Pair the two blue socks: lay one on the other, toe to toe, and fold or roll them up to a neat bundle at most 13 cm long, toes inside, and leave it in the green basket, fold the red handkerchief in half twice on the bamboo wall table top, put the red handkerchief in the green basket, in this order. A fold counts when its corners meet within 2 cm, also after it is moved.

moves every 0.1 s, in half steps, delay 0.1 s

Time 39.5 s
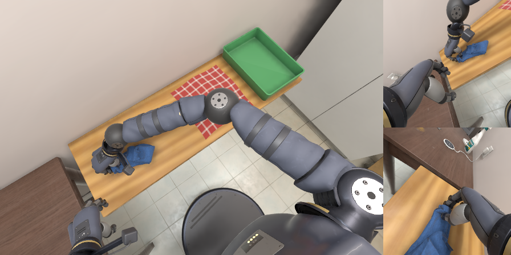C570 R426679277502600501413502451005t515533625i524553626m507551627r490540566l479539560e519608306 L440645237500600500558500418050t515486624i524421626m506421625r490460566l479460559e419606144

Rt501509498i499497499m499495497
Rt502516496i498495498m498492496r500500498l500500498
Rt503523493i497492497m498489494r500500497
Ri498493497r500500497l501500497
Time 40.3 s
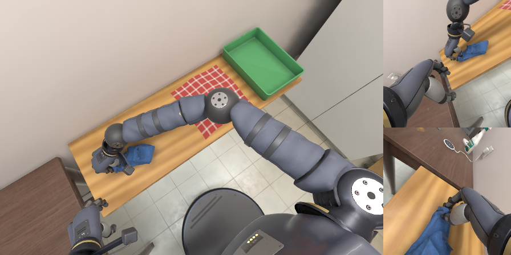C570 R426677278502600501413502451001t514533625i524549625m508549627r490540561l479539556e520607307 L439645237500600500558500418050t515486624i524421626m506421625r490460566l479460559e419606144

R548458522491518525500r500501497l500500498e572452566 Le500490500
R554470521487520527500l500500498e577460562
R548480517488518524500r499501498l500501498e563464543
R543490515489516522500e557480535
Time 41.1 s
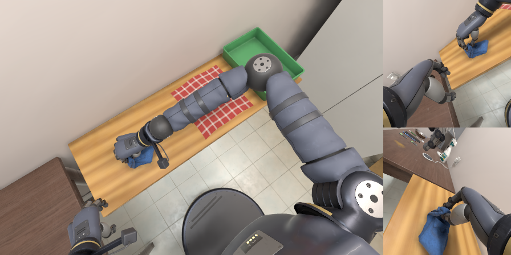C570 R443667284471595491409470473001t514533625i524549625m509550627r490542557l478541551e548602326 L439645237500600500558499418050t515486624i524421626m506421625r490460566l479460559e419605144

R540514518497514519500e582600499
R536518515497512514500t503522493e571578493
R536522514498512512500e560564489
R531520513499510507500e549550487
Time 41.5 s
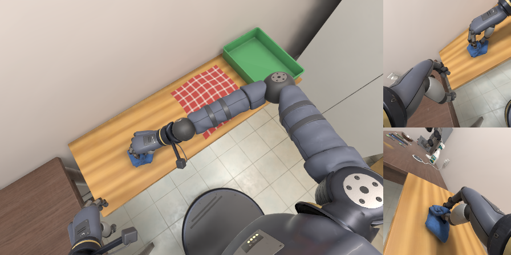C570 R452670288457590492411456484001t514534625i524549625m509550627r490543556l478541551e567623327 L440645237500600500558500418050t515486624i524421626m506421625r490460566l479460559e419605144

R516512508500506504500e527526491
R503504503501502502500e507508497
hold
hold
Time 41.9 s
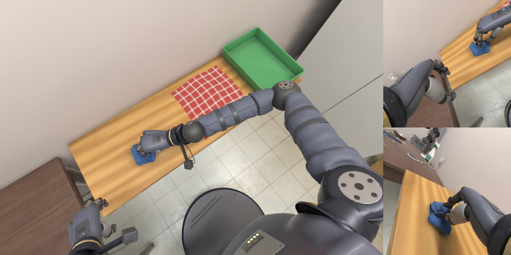C570 R456672290453588494413453488001t514534625i524549625m509551627r490543556l478541551e573630325 L440645238500600500558500418050t515486624i524421626m506421625r490460566l479460559e419605144

L500498500
hold
R502496499t502513497i499500500m498497497r500500501l500500501
R499490498t501486502i503524504m499521502r500499502
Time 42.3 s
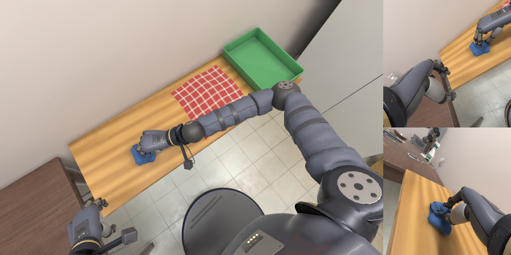C570 R456672290453588494413453488001t514534625i524549625m509550627r490543556l478541551e573630325 L440644238500600500558500418050t515486624i524421626m506421625r490460566l479460559e419605144

R499490498t501462500i502547501m499546500r500498505l501498505
R500494500t501458499i502546498m499548498r500498508l501498504
R513492501501500497500t500469496i498530495m498531496
R529486503501500493500t500486497i497513497m499513497r500500504l500500502
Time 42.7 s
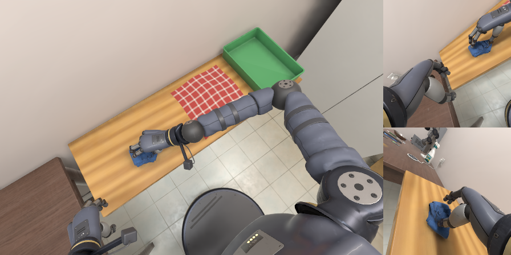C570 R456671290454588494412453488073t515504626i526592628m508592628r490540561l478540555e573629326 L439644237500600500558500418050t515486624i524421626m506421625r490460566l479460559e419605144

R535478505500504489500m499504499r500500502
R529472503500512485500i499501500l500500502
R520464502500524478500
R515456500499534472500l501500502
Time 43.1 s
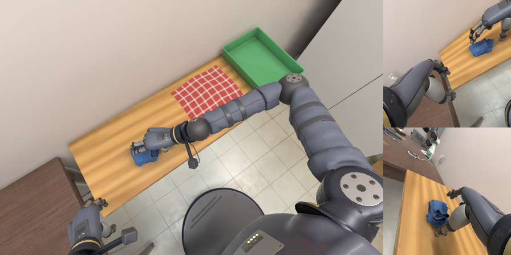C570 R463666291460592496409460492096t515490623i524605625m506604625r490540566l478539557e577624328 L440644238500600500558500418050t515486624i524421626m506421625r490460566l479460559e419605144

R513458499498540473500
R506466500497544477500e445482498
R495480498497548482500e432490493
R486492497494550485500e428500486
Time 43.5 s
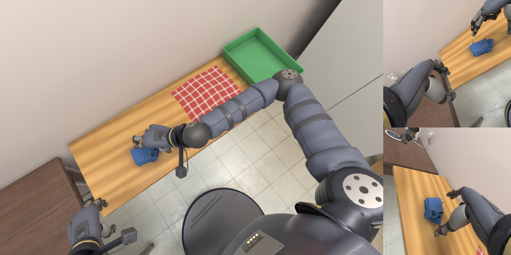C570 R466658291478598503405478520096t515490623i524604625m506604625r490540566l479539559e568620329 L439644237500600500558500418050t515486624i524421626m506421625r490460566l479460559e419605144

R480500498493550488500e427506480
R480500498494550490500e427506476
R481500497494550491500e431506474
R482500499494550490500
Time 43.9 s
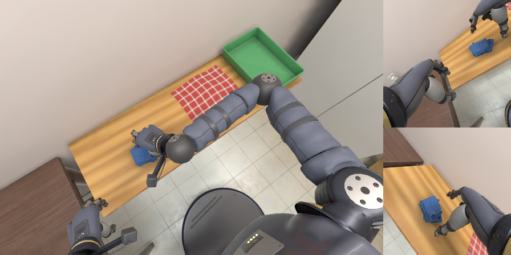C570 R463657291489599504418489556096t515490623i524604625m506604625r490540566l479539559e553620325 L439644238500600500558500418050t515486624i524421626m506421625r490460566l479460559e419605144

R480500499494550490500
R481500497494548491500
R486500497497538493500e450492473
R491500499498526494500e467474488
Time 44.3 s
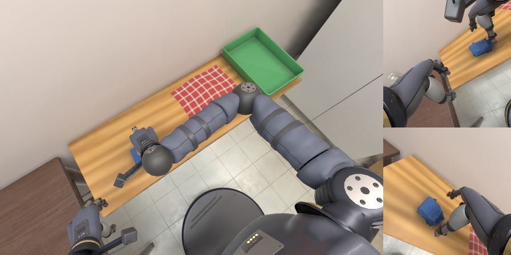C570 R459657290497600501444497583096t515490623i524604625m506604625r490540566l479539559e538622317 L439644237500600500558500418050t515486624i524421626m506421625r490460566l479460559e419605144

R496500502498514496500e481476495
R498500501499506498500
hold
hold
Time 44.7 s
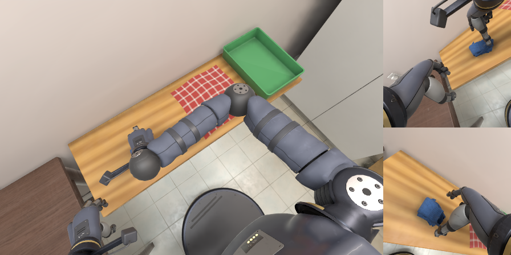C570 R458657290500600500455500589096t515490623i524604625m506604625r490540566l479539559e533618316 L439644237500600500558500418050t515486624i524421626m506421625r490460566l479460559e419605144

R493516499500512500500e488498492
R486532497500524500500e474494483
R485542495500528500500e474506478
R488548496500524500500e479520476
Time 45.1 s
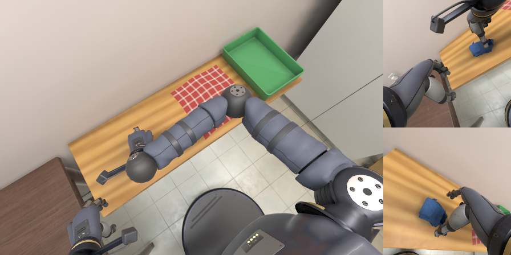C570 R456661290500600500464500593096t515490623i524604625m506604625r490540566l479539559e530617314 L440644237500600500558500418050t515486624i524421626m506421625r490460566l479460559e419605144

R493552499500514500500
R498550501
R500548500
R500542500
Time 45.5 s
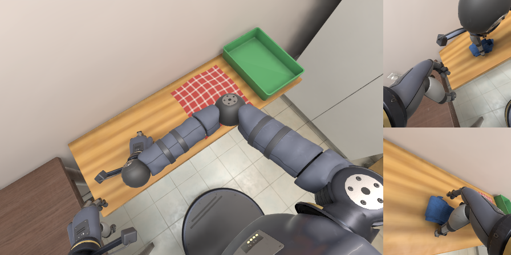C570 R454672289501600500475500597096t515490623i524604625m506604625r490540566l479539559e528622310 L439644237500600500558500418050t515486624i524421626m506421625r490460566l479460559e419605144

R500524500
hold
hold
hold
hold
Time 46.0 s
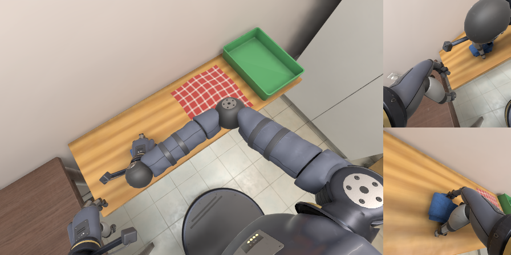C570 R454677289500600500475500597096t515490623i524604625m506604625r490540566l479539559e528625309 L439644237500600500558500418050t515486624i524421626m506421625r490460566l479460559e419605144

R500500500t502507501i498503499m498492501
Rt503518503i498492502m497492501
Rt502517503i501492503m497492501
Rt502516502i502492502m498493501
Rt502517501i501492502m499494501
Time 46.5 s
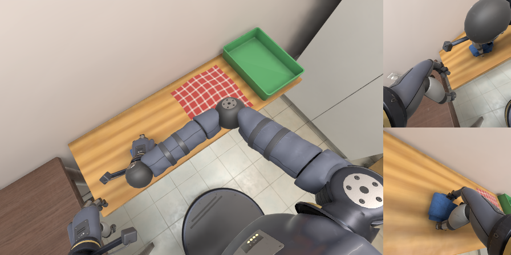C570 R454678289500600500475500597076t517506626i523598627m503596626r490540566l479539559e528625309 L439644237500600500558500418050t515486624i524421626m506421625r490460566l479460559e419605144

Rt502517500i500492502m500494501
Rt502515499i499492501m500494500
Ri499492501m501494500
Rt501506499i499492500m500494500
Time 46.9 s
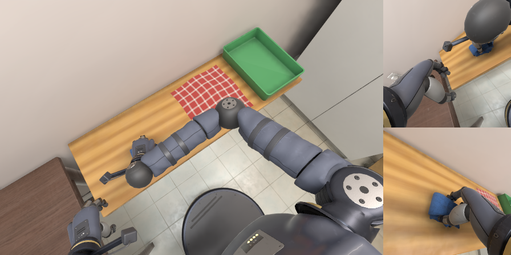C570 R454678289500600500475500597047t520526627i523587629m503588627r490540566l479539559e528625309 L439644237500600500558500418050t515486624i524421626m506421625r490460566l479460559e419605144

Rt500504499i499492500m500495500
Rt500504499i499492500m500495500
Rt500504499i500492500m500495500
R500498500i500492499m500495500
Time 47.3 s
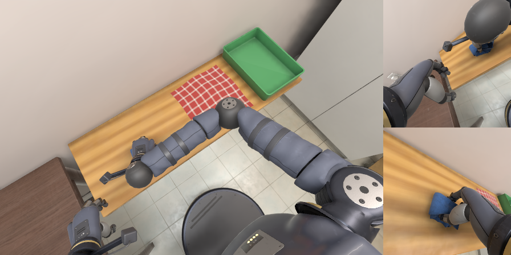C570 R454678289500600500475500597033t520531625i522577629m503581627r490540566l479539559e528625309 L439644237500600500558500418050t515486624i524421626m506421625r490460566l479460559e419605144

R500480500i500493499m500495500
R502458499i499494499m501495500
R503444501i499493499m501495500e496470510
R506438504m500495500e495454515
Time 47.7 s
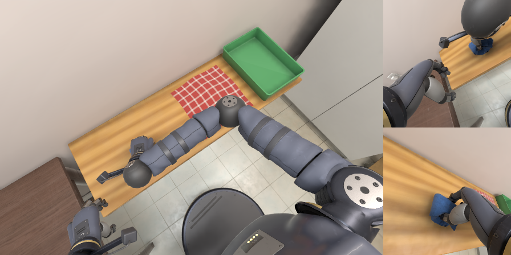C570 R454672289500600500475500597024t520532625i521568628m503575627r490540566l479539559e528624309 L439645237500600500558500418050t515486624i524421626m506421625r490460566l479460559e419605144

R516440508m500495500e505440524
R530448516500498500500m500494499e520434533
R539464521500486500500m500494499e538446541
R542478524500470500500m500494499
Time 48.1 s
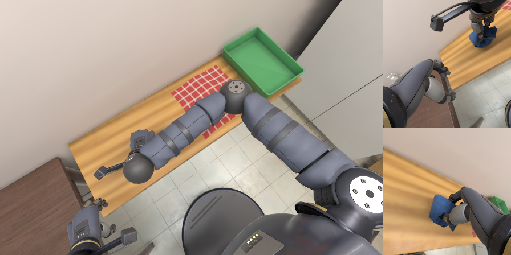C570 R459659292500600500473500596019t520532625i521564628m503568627r490540566l479539559e530612314 L439644237500600500558500418050t515486624i524421626m506421625r490460566l479460559e419605144

R556482531499462498500m500494499
R572480540499460498500m501494499
R581478545500458500500
R583478546498458501500
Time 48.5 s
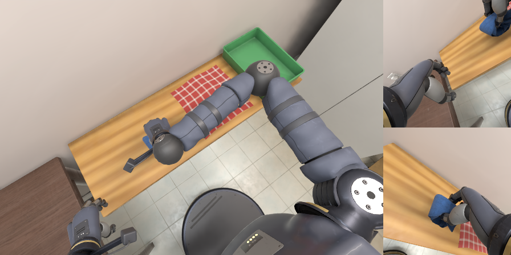C570 R472655299500600500446500584015t521532625i521564627m504561626r490540566l479539559e547606325 L439645238500600500558500418050t515486624i524421626m506421625r490460566l479460559e419605144

R583478544498460501500
R583478544500460500500
R581480545500460500500
R578480544500462500500
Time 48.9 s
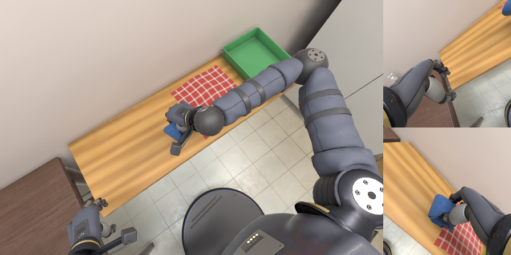C570 R491650309500600500423500564015t521532625i521564627m504560626r490540566l479539559e578603332 L439644238500600500558500418050t515486624i524421626m506421625r490460566l479460559e419605144

R564484535499470498500
R542488524499478498500
R520494511500488500500
R506498504
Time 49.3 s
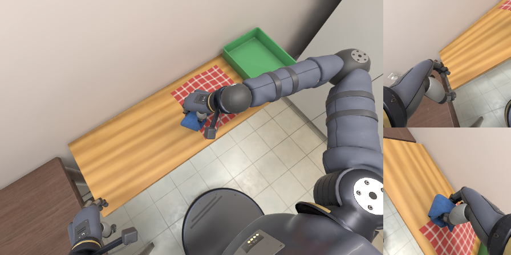C570 R503647316500600500411500546015t521533625i521564627m504560626r490540566l479539559e601601329 L440644237500600500558500418050t515486624i524421626m506421625r490460566l479460559e419605144

hold
hold
hold
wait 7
B500500504
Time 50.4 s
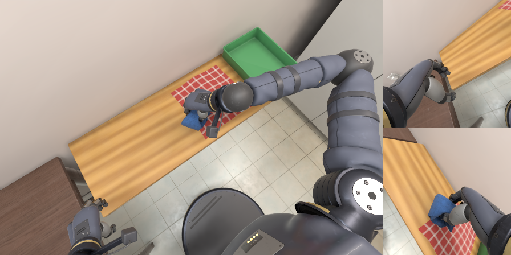C570 R503647316500600500411500546015t521533625i521564627m504560626r490540566l479539559e602601329 L439644238500600500558500418050t515486624i524421626m506421625r490460566l479460559e419605144

B500500511
B500500521
B500500530
R497500499 B500500538
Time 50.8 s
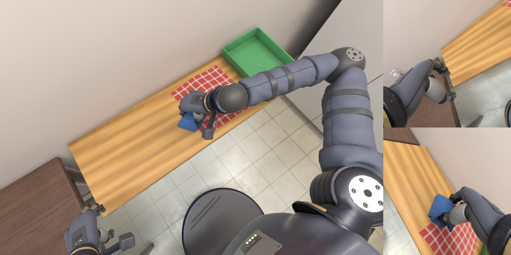C570 R498647314500600500409500542015t521533625i521564627m504560626r490540566l479539559e598601331 L438644233500600499561499421050t515486624i524421626m506421625r490460566l479460559e421605140

L499500498 B500500546
R499500498 B500500554
B500500560
L501500497 B500500566
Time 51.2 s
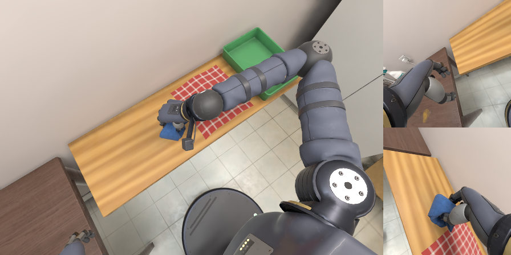C570 R481647305500600500404500528014t521533625i521564627m504560626r490540566l479539559e579601336 L434644216500600500572500431050t515486624i524421626m506421625r490460566l479460559e431605123

B500500571
R499498498 L499500498 B500500575
B500500577
R500500500500498500500 B500500579
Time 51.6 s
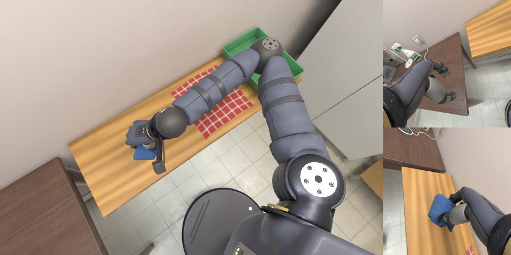C570 R459647287500600500400500506014t521533625i521564627m504560626r490540566l479539559e549601339 L433645190500600500586500449050t515486624i524421626m506421625r490460566l479460559e450605099

R500500500 B500500580
B500500580
B500500579
B500500577
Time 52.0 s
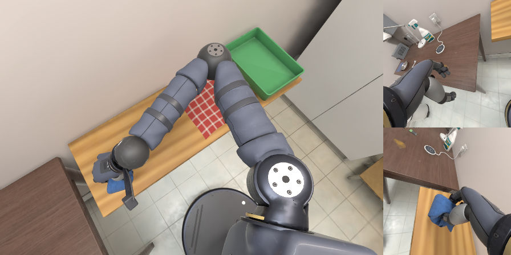C570 R441647262500600500402500481014t521533625i521564627m504560626r490540566l479539559e515601335 L439645161500600500596500471050t515486624i524421626m506421625r490460566l479460559e477605078

B500500573
B500500569
B500500563
R501500502 B500500557
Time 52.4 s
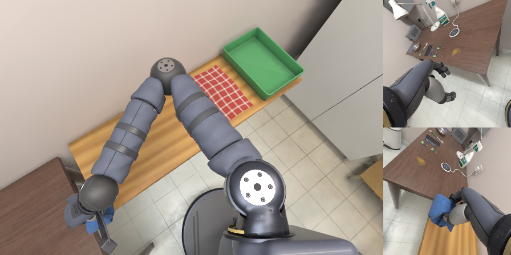C570 R429647237500600500408500460014t521533625i521564627m504560626r490540566l479539559e485601324 L450645138500600500600500493050t515486624i524421626m506421625r490460566l479460559e506605064

B500500550
B500500542
R501500502 B500500534
L499500503 B500500525
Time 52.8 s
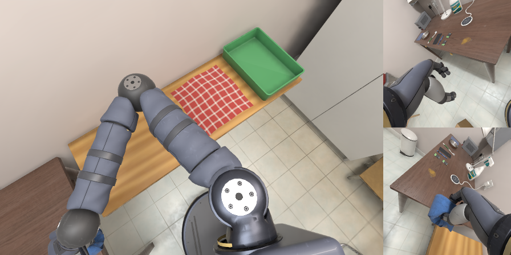C570 R425647219500600500415500447014t521533625i521564627m504560626r490540566l479539559e466601312 L460645124500600500600500507050t515486624i524421626m506421625r490460566l479460559e528605059

B500500517
R502500504500502500500 L499500503
hold
B498500499
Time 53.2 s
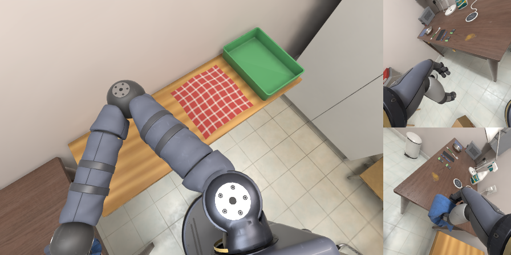C570 R425647214500600500417500444014t521533625i521564627m504560626r490540566l479539559e460601307 L463645121500600500599500512050t515486624i524421626m506421625r490460566l479460559e535605058

B497500500
B495500500
B494500500
B493500500
